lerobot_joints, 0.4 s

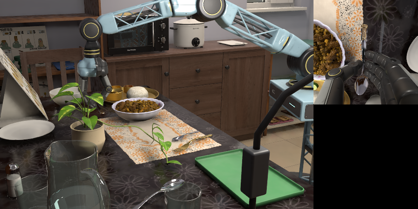R joints -3 57 11 47 -9 75 -7, 955 113 88, 1 1 -100, 95 30 1, 3, tips 0 -20 176, 30 7 178, 0 6 178, -30 6 178. Torso joints 322. Base. Camera 782 1501 500, -5 -95 -30, -100 6 -1
{"j1.pos": -2.9, "j2.pos": 57.3, "j3.pos": 10.6, "j4.pos": 47.4, "j5.pos": -8.8, "j6.pos": 75.3, "j7.pos": -6.7, "grip.pos": 2, "thumb_x.pos": 0.0, "thumb_y.pos": -20.3, "thumb_z.pos": 175.6, "index_x.pos": 30.3, "index_y.pos": 7.3, "index_z.pos": 178.0, "middle_x.pos": 0.0, "middle_y.pos": 5.7, "middle_z.pos": 178.3, "ring_x.pos": -30.3, "ring_y.pos": 5.9, "ring_z.pos": 178.0, "t1.pos": 322.4, "forward.pos": 0.0, "left.pos": 0.0, "turn_left.pos": 0.0}

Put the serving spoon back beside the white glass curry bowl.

{"j1.pos": -2.9, "j2.pos": 57.5, "j3.pos": 10.4, "j4.pos": 47.4, "j5.pos": -8.7, "j6.pos": 74.6, "j7.pos": -6.0, "grip.pos": 0, "thumb_x.pos": 0.0, "thumb_y.pos": -11.0, "thumb_z.pos": 172.4, "index_x.pos": 30.3, "index_y.pos": 2.2, "index_z.pos": 175.9, "middle_x.pos": 0.0, "middle_y.pos": 0.5, "middle_z.pos": 176.1, "ring_x.pos": -30.3, "ring_y.pos": 0.9, "ring_z.pos": 175.7, "t1.pos": 322.5, "forward.pos": 0.1, "left.pos": 0.0, "turn_left.pos": 0.0}
